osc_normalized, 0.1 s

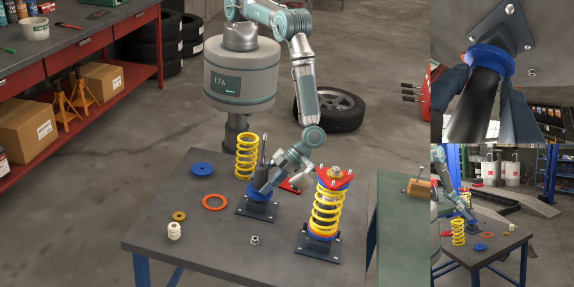R 575 370 109, 52 -43 -73, 63 78 -1, 61. Base. Camera 1630 729 972, -75 -39 -53, -48 88 3

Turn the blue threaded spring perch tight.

[0.002, 0.005, 0.000, -0.004, -0.001, -0.008, -0.65, 0.000, 0.000, 0.000]
